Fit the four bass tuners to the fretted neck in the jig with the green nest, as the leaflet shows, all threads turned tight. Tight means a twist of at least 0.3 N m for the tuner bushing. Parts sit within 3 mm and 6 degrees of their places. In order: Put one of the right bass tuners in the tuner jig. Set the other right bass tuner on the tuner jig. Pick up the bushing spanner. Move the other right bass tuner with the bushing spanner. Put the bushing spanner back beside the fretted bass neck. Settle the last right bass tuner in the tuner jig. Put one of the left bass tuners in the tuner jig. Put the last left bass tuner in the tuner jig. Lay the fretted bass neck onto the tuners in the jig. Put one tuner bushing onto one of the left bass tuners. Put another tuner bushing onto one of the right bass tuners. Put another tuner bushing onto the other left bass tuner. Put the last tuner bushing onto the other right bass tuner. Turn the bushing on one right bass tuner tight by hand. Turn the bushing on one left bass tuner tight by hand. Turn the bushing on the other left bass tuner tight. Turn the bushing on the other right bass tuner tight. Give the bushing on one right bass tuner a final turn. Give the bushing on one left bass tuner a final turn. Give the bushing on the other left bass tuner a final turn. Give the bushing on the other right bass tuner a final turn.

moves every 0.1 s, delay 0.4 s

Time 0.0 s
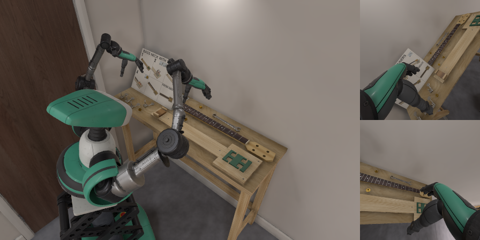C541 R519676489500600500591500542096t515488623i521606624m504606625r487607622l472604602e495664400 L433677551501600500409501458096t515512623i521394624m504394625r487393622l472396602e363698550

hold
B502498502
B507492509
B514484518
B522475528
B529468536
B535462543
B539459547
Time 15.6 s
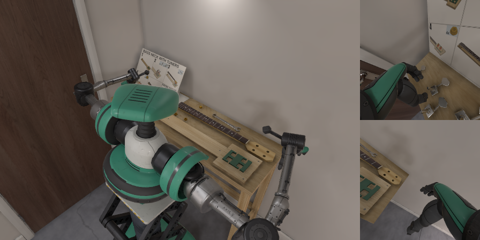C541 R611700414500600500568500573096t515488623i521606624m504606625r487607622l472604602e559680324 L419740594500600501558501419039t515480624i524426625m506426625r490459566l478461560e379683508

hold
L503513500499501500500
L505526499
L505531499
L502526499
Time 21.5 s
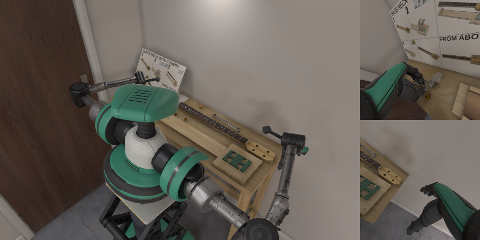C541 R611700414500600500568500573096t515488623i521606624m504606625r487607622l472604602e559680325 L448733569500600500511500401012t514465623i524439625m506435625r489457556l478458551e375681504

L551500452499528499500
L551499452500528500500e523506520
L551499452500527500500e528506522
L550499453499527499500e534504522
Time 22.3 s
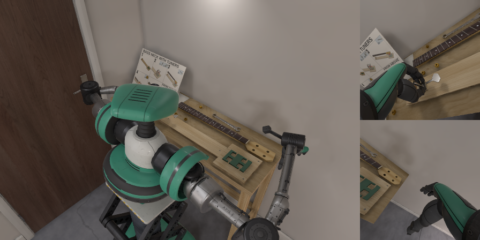C541 R611700414500600500568500573096t515488623i521606624m504606625r487607622l472604602e559679324 L489733531500600500439500421012t514464623i524439625m506435625r489457556l478458551e390685516

L550499452500528499500e555506513
L551499453500528499500e556504510
L551499453500527499500e558504505
L550500453499527499500e559505500
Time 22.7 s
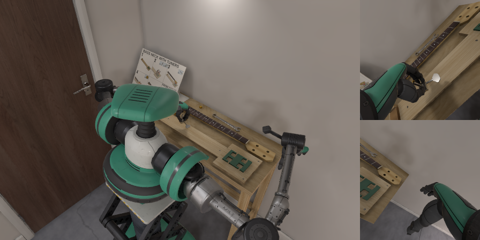C541 R611700414500600500568500573096t515488623i521606624m504606625r487607622l472604602e559680324 L509733512500600499414499449012t514464623i524439625m506435625r489457556l478458551e409689525

L550499453499527499500
L550500453500527499500
L551499452500527499500
L551499453499527499500
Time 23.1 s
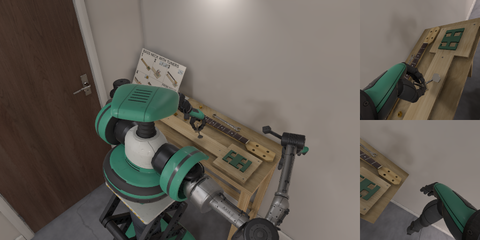C541 R611700414500600500568500573096t515488623i521606624m504606625r487607622l472604602e559679324 L533733490500600500400500490012t514464623i524439625m506435625r489457556l478458551e432690527

L550499453499527499500e559501473
L550500453499527499500e558501467
L549502454500526499500e556503460
L543512460500523499500e546510459
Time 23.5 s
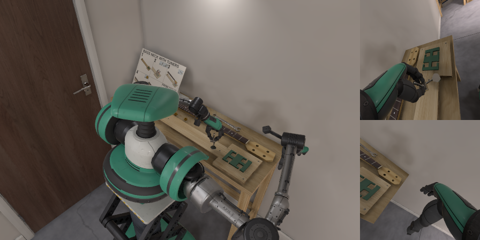C541 R611700414500600500568500573096t515488623i521606624m504606625r487607622l472604602e559679324 L553733471499600500404499528012t514464623i524439625m506435625r489457556l478458551e457692521

L535522468500518498500e535513462
L520530483499510499500e518516476
L508530494e505515489
L501522502500500499500
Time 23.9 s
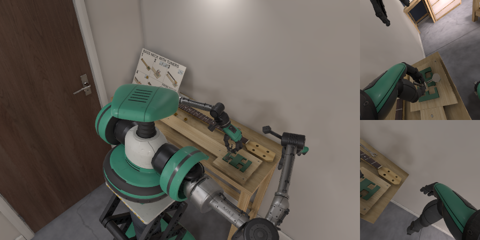C541 R611700414500600500568500573096t515488623i521606624m504606625r487607622l472604602e559679324 L570734455499600500418499558012t514464623i524439625m506435625r489457556l478458551e480693506

L499511502
hold
hold
hold
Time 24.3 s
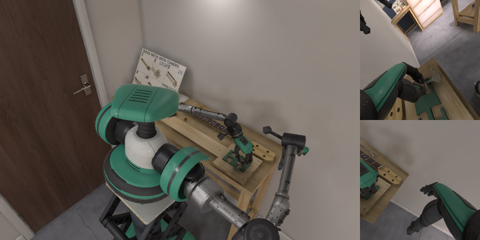C541 R611700414500600500568500573096t515488623i521606624m504606625r487607622l472604602e559679324 L578745448500600500426500568012t514464623i524439625m506435625r489457556l478458551e485699499

hold
hold
L500488500
L500476500
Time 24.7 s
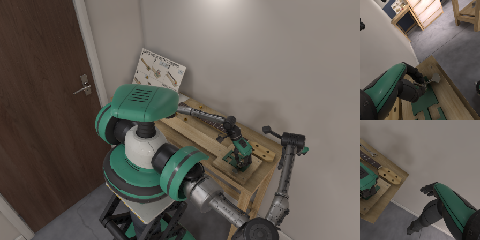C541 R611700414500600500568500573096t515488623i521606624m504606625r487607622l472604602e559679324 L578746448500600500426500568012t514464623i524439625m506435625r489457556l478458551e484699500

L500468501
L497470504
L490477515
L481486528e480494523
L475494538e472499528
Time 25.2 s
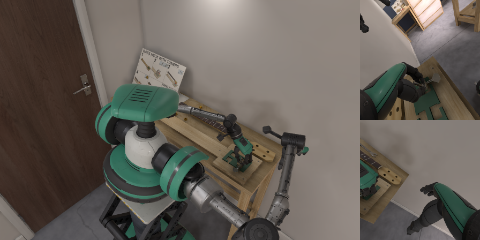C541 R611700414500600500568500573096t515488623i521606624m504606625r487607622l472604602e559679324 L578739449500600500426500567012t514464623i524439625m506435625r489457556l478458551e485696500

L472498540e469502527
L471500540e468504525
L472500539e469503522
L472500540e468503520
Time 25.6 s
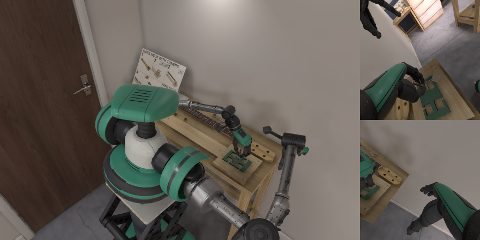C541 R611700414500600500568500573096t515488623i521606624m504606625r487607622l472604602e559679324 L571732458501600500426501567012t514464623i524439625m506435625r489457556l478458551e478694508

L473500540e467503518
L473504538e469504515
L477509533e473505511
L485517521e482507505
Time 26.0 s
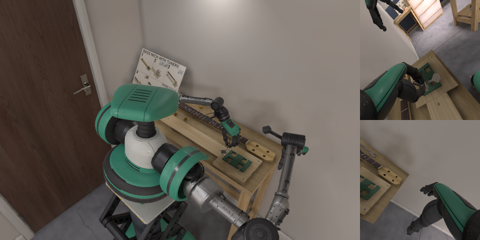C541 R611700414500600500568500573096t515488623i521606624m504606625r487607622l472604602e559679324 L561732472501600500426501567012t514464623i524439625m506435625r489457556l478458551e464695517

L493525509e491509501
L499528501
L500526500
L500519499
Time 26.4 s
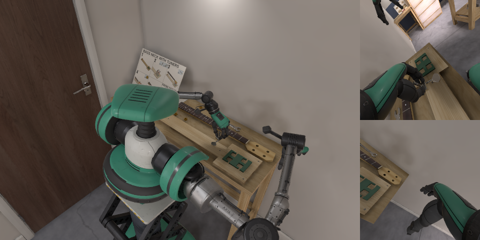C541 R611700414500600500568500573096t515488623i521606624m504606625r487607622l472604602e559679324 L551736487501600500426501567012t514464623i524439625m506435625r489457556l478458551e453697522

L499513500
L500508500
L500506500
hold
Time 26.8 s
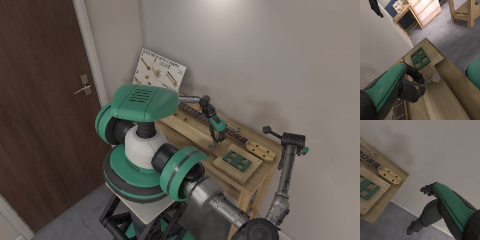C541 R611700414500600500568500573096t515488623i521606624m504606625r487607622l472604602e559679324 L551745487500600500426500567012t514464623i524439625m506435625r489457556l478458551e452702521

L500501500
hold
hold
Lt503482493i498508497m500510496r500500501l500501501
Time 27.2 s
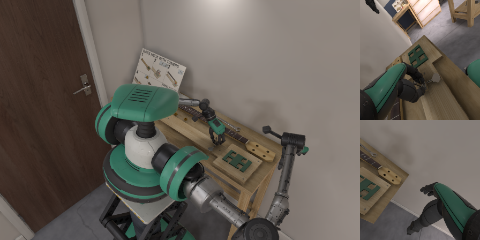C541 R611700414500600500568500573096t515488623i521606624m504606625r487607622l472604602e559679324 L550749487500600500426500568012t514464623i524439625m506435625r489457556l478458551e452703521

Lt502494497i499500499m500503498r500501504l501502503
Lt501509501i500492501m500495500r501502509l501502506
Lt501514501i500489501m500492500r500501506l501502507
Lt500517502i501488501m500492501
Lt500510501i500494500m500496501r500500502
Lt500503500r500500502l500500502
Li500501500
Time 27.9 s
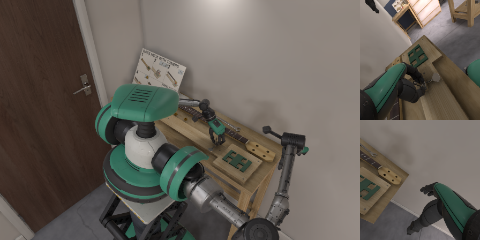C541 R611700414500600500568500573096t515488623i521606624m504606625r487607622l472604602e559679324 L550749487500600500426500567017t515467623i523435625m506433624r490459562l478460555e452703521

Lt500499500r500500502
Lr500501501
Ll501500500
hold
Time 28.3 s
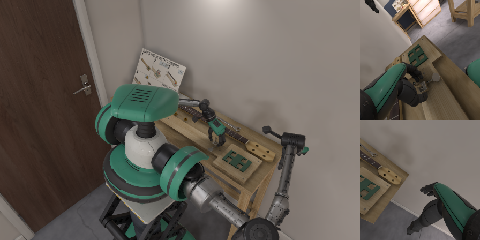C541 R611700414500600500568500573096t515488623i521606624m504606625r487607622l472604602e559679324 L550749487500600500426500567036t515479624i524428625m506427626r490459566l478461560e452703521

hold
Li497505500m498491500
Lm498488502
Lm499488502
Lm500488501
Lm500488500
Lm500488500
Lm500488499
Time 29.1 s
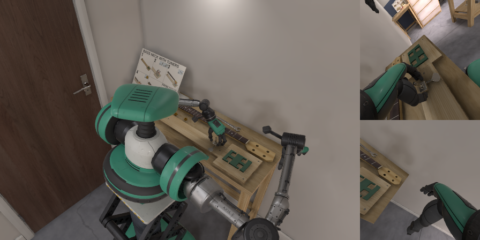C541 R611700414500600500568500573096t515488623i521606624m504606625r487607622l472604602e559679324 L550749487500600500426500567039t515479624i521432625m504416627r490460566l479461560e452703521

Lm500490498
Lm500491498
hold
hold
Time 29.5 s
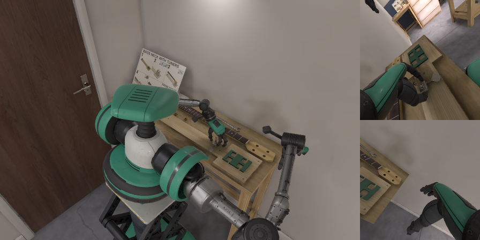C541 R611700414500600500568500573096t515488623i521606624m504606625r487607622l472604602e559679324 L550749487500600500426500567047t515479624i521433625m504400627r490460566l479461560e452703521

hold
L500493500
L500485500
L500478500
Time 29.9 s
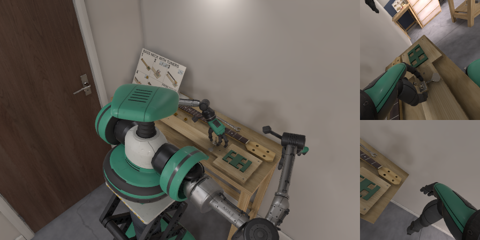C541 R611700414500600500568500573096t515488623i521606624m504606625r487607622l472604602e559679324 L550749487500600500426500567051t515479624i521433625m504394625r490460566l479461560e452703521

L500477500
L500478500
L500481500
L500488500
L500495500
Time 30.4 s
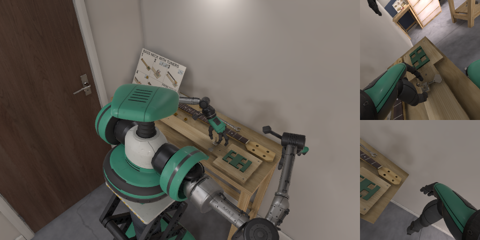C541 R611700414500600500568500573096t515488623i521606624m504606625r487607622l472604602e559679324 L550743487501600500426500567051t515479624i521433625m504393625r490460566l479461560e453700522

hold
hold
hold
L505497495i503495500m502506500
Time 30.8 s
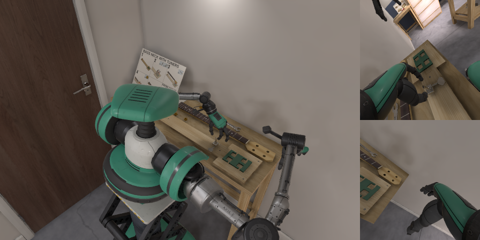C541 R611700414500600500568500573096t515488623i521606624m504606625r487607622l472604602e559679324 L550736487500600500426500567051t515479624i521433625m504393625r490460566l479461560e453698522

L510495490m502511500
L513496487m502512500
L513498487m500512500e514496495
L508499492m500512500e509496497
L503499497t500502500m500512500
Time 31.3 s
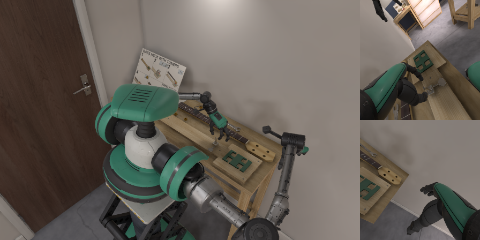C541 R611700414500600500568500573096t515488623i521606624m504606625r487607622l472604602e559679324 L553735485500600500426500568049t515479624i523428625m506401625r490460566l479461560e455698521

L500500500m500512500
Lt500502500m500512500
Lt500498500i500501500m500500499
Lt501488498i499506499m500502499r500500498l500500498
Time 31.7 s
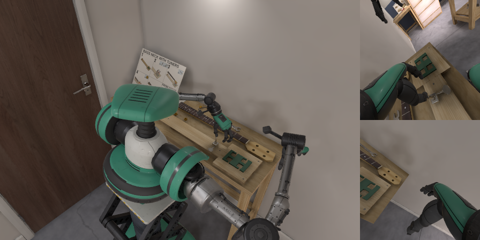C541 R611700414500600500568500573096t515488623i521606624m504606625r487607622l472604602e559679324 L556735482500600500426500568043t515479624i524428625m506416625r490460566l479461560e459697520

Lt500498500i500499500m500504500r500500501l500500499
L494500505499502500500t501494499i500503500m500507500r500500499
L485501513499504501500t500505501i501497501m500500501r500500501l500500501
L482502516500505501500i500499500m500500501
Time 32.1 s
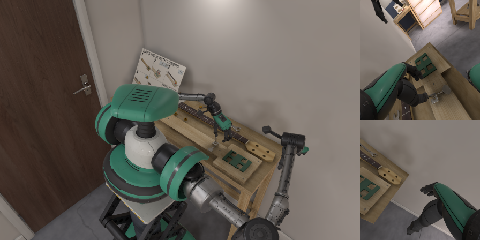C541 R611700414500600500568500573096t515488623i521606624m504606625r487607622l472604602e559679324 L556735482500600500426500568038t515478624i523429625m506421625r490460566l479461560e459697520

L488501512i500497500m500501500
L495500505
Li500499500
hold
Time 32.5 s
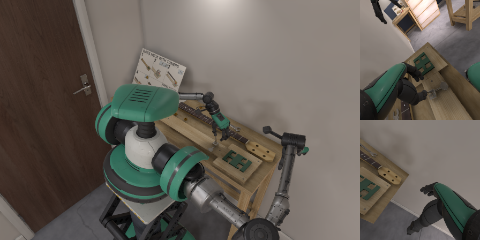C541 R611700414500600500568500573096t515488623i521606624m504606625r487607622l472604602e559679324 L551736487500600500430500571036t515477624i524429625m506425626r490460566l478461560e455698521

hold
hold
L499512501500501499500
L499523501
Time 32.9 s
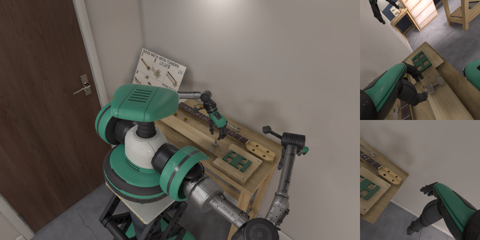C541 R611700414500600500568500573096t515488623i521606624m504606625r487607622l472604602e559679324 L550736487500600500430500571036t515478624i524427625m506427625r490460566l478461560e454698521

L499528501500501500500
L500523501
L500520500
L500517499e499504499
L499513499
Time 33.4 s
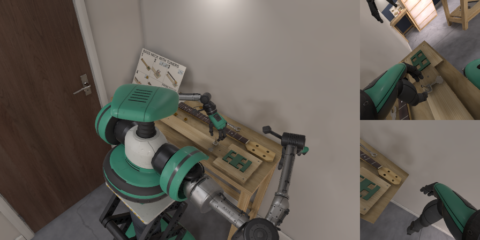C541 R611700414500600500568500573096t515488623i521606624m504606625r487607622l472604602e559680324 L550742488500600500431500572036t515478624i524427625m506427625r490460566l478461560e453701521

L500509500
L500505500
L500502500
hold
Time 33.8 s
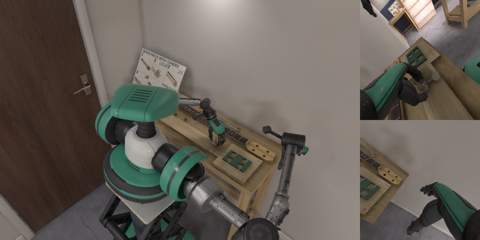C541 R611700414500600500568500573096t515488623i521606624m504606625r487607622l472604602e559679324 L550750488500600500431500572036t515478624i524427625m506427625r490460566l478461560e453704520

hold
L500501500
L500502500
L500502500
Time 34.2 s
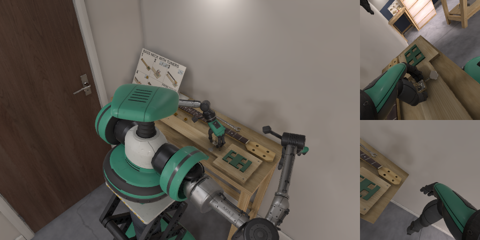C541 R611700414500600500568500573096t515488623i521606624m504606625r487607622l472604602e559679324 L550752488500600500431500572036t515478624i524427625m506427625r490460566l478461560e453704520

hold
Lt499501500
hold
hold
L500499500500501500500
L500496500500502500500
hold
L500497500
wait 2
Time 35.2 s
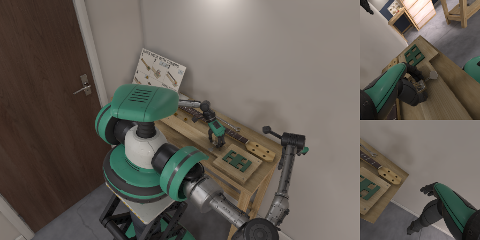C541 R611700414500600500568500573096t515488623i521606624m504606625r487607622l472604602e559679324 L550751488500600500432500573037t515479624i524428625m506427625r490460566l478461560e453704520

hold
Lt500495500i500504500m500505500
hold
Li500504500
Lt500496500i500505500m500505500
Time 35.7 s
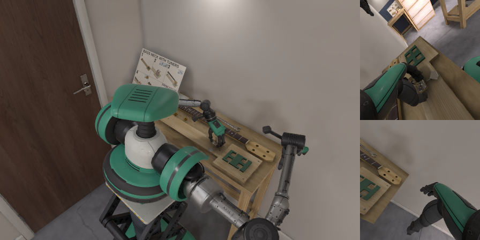C541 R611700414500600500568500573096t515488623i521606624m504606625r487607622l472604602e559679324 L550751488500600500432500573037t515479624i524428625m506427625r490460566l478461560e454704520

Lt500496500m500505500
Lt500496500i500505500
Lt501495499i500502499m500502499
Lt502484495i499507498m500506497r500499498l501500498
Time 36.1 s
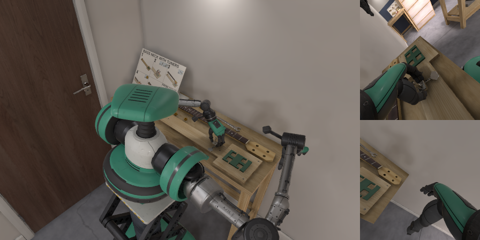C541 R611700414500600500568500573096t515488623i521606624m504606625r487607622l472604602e559679324 L550751488500600500432500573027t515474624i524432625m506432625r490460566l478461560e454704520

Lt503473491i498511496m499511495r500500497
Lt503472490i498513496m499512495l501500497
Li498515496m499514495r500500497l501500497
Lr500500497
Lr500500497l500500498
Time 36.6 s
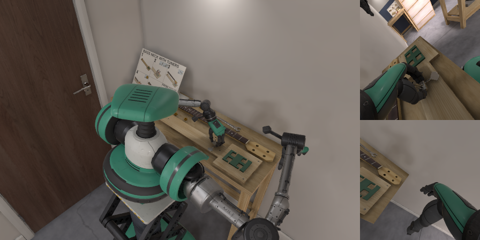C541 R611700414500600500568500573096t515488623i521606624m504606625r487607622l472604602e559679324 L550751488500600500432500573023t515472624i524434625m506434625r490459564l479461558e454704520

Lr500500497l500500498
hold
Lr500499497l500499498
hold
